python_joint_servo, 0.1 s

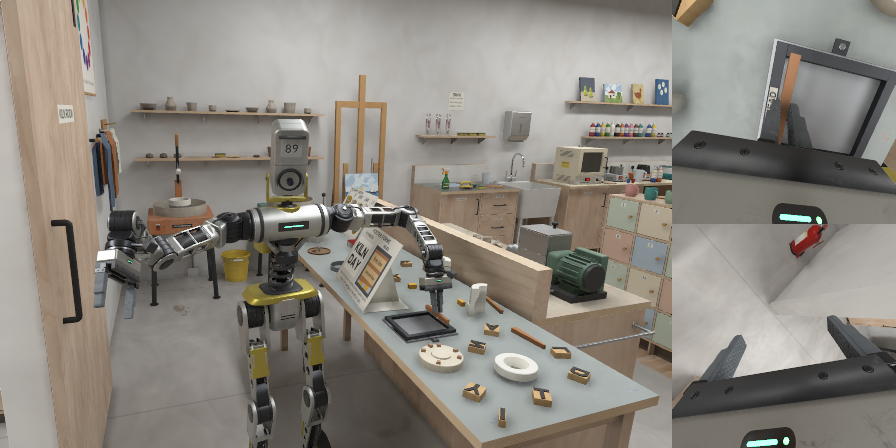R joints 76 60 -28 57 -127 87 -77, 556 -603 311, 58 -17 -80, 66 -46 59, 110. L joints 54 87 -69 105 -99 62 13, 405 445 61, 26 -3 -97, -11 -99 0, 11. Torso joints 473. Base. Camera 1638 -600 745, -87 44 -23, 45 89 2
right.servo_j([1.319, 1.039, -0.490, 1.001, -2.221, 1.522, -1.345])
right.gripper.move(0.110)
left.servo_j([0.939, 1.524, -1.198, 1.836, -1.731, 1.077, 0.230])
left.gripper.move(0.011)
torso.move(0.473)
base.move(0.000, 0.000, 0.000)

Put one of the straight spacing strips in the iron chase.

left.servo_j([0.937, 1.529, -1.199, 1.841, -1.732, 1.069, 0.232])
left.gripper.move(0.000)
